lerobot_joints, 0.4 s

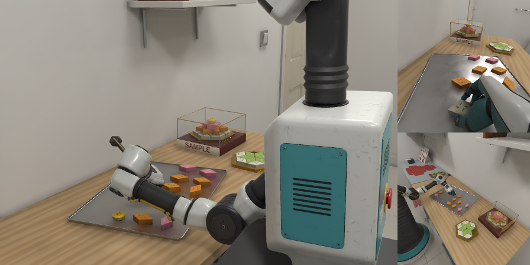R joints 37 -5 69 -48 -85 111, 616 -314 26, 49 -11 -86, -22 -98 0, 18, tips 15 24 125, 15 70 126, 6 43 74, -10 40 66, -21 39 60. Torso joints 315. Base. Camera -116 653 610, 45 -84 -32, -88 -47 -2
{"j1.pos": 37.2, "j2.pos": -5.0, "j3.pos": 69.2, "j4.pos": -47.7, "j5.pos": -85.3, "j6.pos": 111.2, "grip.pos": 18, "thumb_x.pos": 15.3, "thumb_y.pos": 23.9, "thumb_z.pos": 124.6, "index_x.pos": 15.0, "index_y.pos": 69.8, "index_z.pos": 125.5, "middle_x.pos": 6.0, "middle_y.pos": 43.1, "middle_z.pos": 74.1, "ring_x.pos": -9.5, "ring_y.pos": 40.3, "ring_z.pos": 65.7, "little_x.pos": -21.0, "little_y.pos": 39.0, "little_z.pos": 59.6, "t1.pos": 315.0, "forward.pos": 0.0, "left.pos": 0.0, "turn_left.pos": 0.0}

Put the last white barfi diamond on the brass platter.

{"j1.pos": 37.8, "j2.pos": -5.0, "j3.pos": 70.1, "j4.pos": -47.7, "j5.pos": -86.4, "j6.pos": 110.1, "grip.pos": 1, "thumb_x.pos": 15.3, "thumb_y.pos": 30.1, "thumb_z.pos": 123.8, "index_x.pos": 16.0, "index_y.pos": 63.3, "index_z.pos": 124.7, "middle_x.pos": 6.0, "middle_y.pos": 43.1, "middle_z.pos": 71.1, "ring_x.pos": -9.5, "ring_y.pos": 40.3, "ring_z.pos": 62.7, "little_x.pos": -21.0, "little_y.pos": 39.0, "little_z.pos": 56.6, "t1.pos": 315.0, "forward.pos": 0.0, "left.pos": 0.1, "turn_left.pos": 0.0}
